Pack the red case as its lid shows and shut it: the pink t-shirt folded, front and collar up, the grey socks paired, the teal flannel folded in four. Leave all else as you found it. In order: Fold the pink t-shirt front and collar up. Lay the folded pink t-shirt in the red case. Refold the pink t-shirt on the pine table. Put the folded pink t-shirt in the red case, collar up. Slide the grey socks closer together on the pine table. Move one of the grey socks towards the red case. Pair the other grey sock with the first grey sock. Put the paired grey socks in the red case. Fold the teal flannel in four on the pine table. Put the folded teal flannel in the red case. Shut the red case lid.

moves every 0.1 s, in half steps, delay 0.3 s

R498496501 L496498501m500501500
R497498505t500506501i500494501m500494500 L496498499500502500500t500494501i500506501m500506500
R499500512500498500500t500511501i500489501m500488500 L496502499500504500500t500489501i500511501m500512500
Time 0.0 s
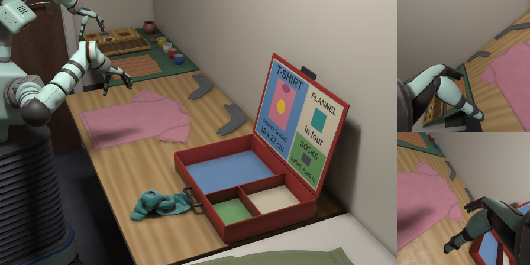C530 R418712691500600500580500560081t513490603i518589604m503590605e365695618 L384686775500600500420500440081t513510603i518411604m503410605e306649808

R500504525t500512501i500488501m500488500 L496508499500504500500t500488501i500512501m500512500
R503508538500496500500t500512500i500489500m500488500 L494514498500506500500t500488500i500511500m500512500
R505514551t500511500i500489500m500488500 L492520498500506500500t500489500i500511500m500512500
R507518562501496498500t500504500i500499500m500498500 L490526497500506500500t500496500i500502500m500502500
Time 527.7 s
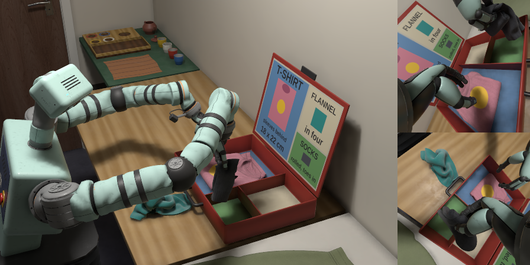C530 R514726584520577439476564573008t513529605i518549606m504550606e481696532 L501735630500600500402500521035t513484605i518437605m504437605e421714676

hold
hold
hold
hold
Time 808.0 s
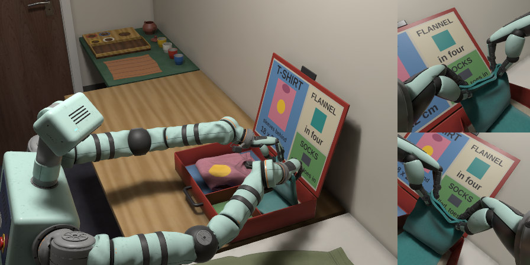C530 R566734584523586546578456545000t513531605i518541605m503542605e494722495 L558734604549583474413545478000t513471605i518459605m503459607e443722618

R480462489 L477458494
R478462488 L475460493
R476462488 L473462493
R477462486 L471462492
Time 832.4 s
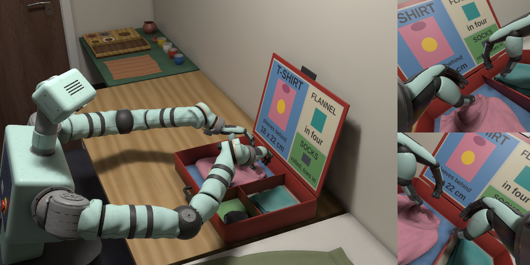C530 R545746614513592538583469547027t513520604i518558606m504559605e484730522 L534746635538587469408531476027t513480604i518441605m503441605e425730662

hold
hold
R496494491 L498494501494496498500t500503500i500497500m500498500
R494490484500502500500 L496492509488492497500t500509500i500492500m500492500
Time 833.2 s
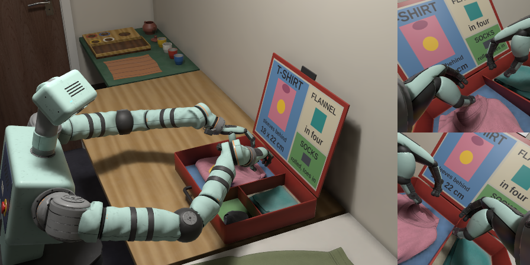C530 R544745612513592538583469546027t513520604i518558606m504559605e485730519 L534745636540585465410531470037t513485605i518436605m503436605e424731663

R484472436501504502500 L492478537479486493500
R483470431501504502500 L494476540479486493500
R481470429499504502500 L493478542477486494500
R480472427499504502500 L493478542477484494500
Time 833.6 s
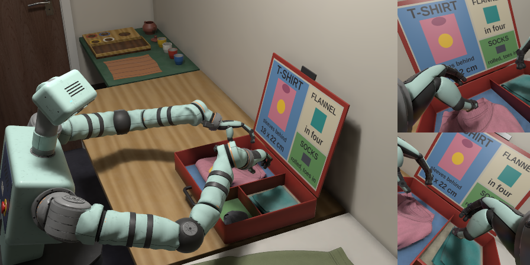C530 R541741601515591539585468543026t513520604i518558606m504559605e485731507 L533742643547577457414529458050t512492605i518430605m503430605e420732667

R480472427501504502500 L493476542477484492500
R482474427501504502500 L494478540477484492500
R481478429501504502500 L497480536479486493500
R483480431501504502500 L497482534479486493500
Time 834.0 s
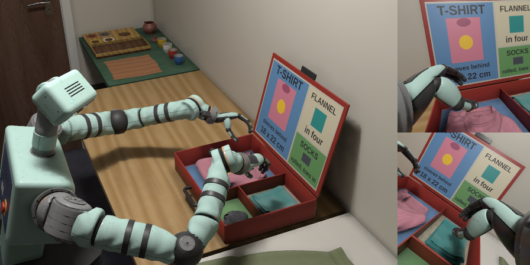C530 R538735585515591539586468539026t513520604i518558606m504559605e484729492 L533737653556566451421525443050t512492605i518430605m503429605e417734669

R483482431501506502500 L500484533479486494500
R481484429501508502500 L502484532479486494500
R479486422501508502500 L507482531479484493500
R478486418501508502500 L508484533477484492500
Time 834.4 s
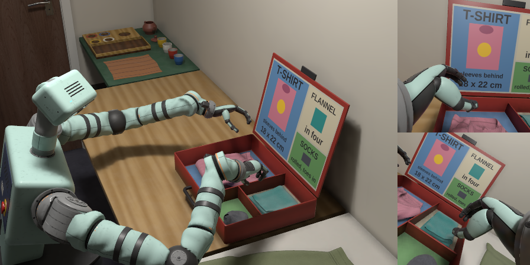C530 R534731570516590540588468536026t513520604i518558606m504559605e480726478 L533733661565555447429518432050t512492605i518430605m503429605e416735670

R477486413502508501500 L510484534477484492500
R477486412501508502500 L510484534477484492500
R477488413503508503500 L510484534479484493500
R476488415503508503500 L512484534479484494500
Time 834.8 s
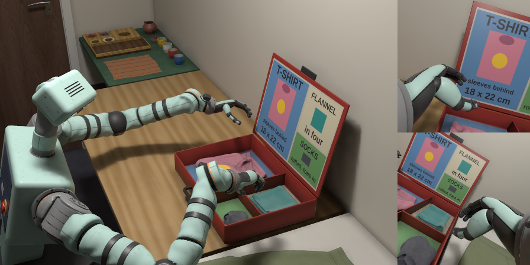C530 R530728553518590541590469529026t513520604i518558606m504559605e471721461 L535730668574542447438508422050t512492605i518430605m503429605e417735669

R480488418501508502500 L513484530479486494500
R480490427501508502500e434446458 L509486527479486493500
R481490439502508501500e452494471 L509490523481486493500
R484492448502506501500e471532478 L508490519483488494500e512494487
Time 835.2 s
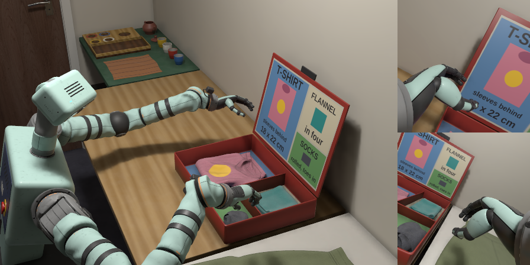C530 R525726534519589542592469523026t513520604i518558606m504559605e455708446 L538726676581529449448497415050t512492605i518430605m503429605e420734666

R489494462501506502500e483530487 L505492512485490496500e513494491
R492496475499506502500e490516491 L502494509488490497500
R495494488 L498496506492494498500
hold
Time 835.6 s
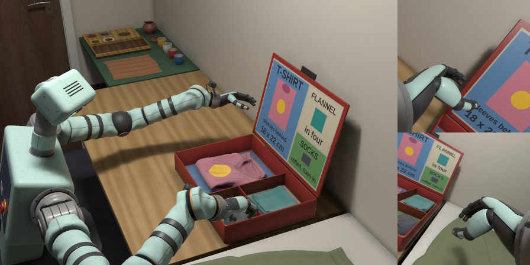C530 R522725522521588542593469518026t513520604i518558606m504559605e447712440 L541724681587518454455487411050t512492605i518430605m503429605e423733664

hold
hold
R496496499 L496496499
hold
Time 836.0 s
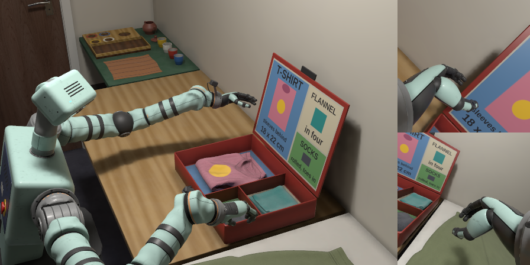C530 R522725519521589541594470516026t513520604i518558606m504559605e446712440 L542724682588515456458483411050t512492605i518430605m503429605e423733664

L496496501t500494500i500506500m500505500
L499498504501498498500
L507500506m500505500
L514500508t501491499i500505500
L519500507t500499500i500501500
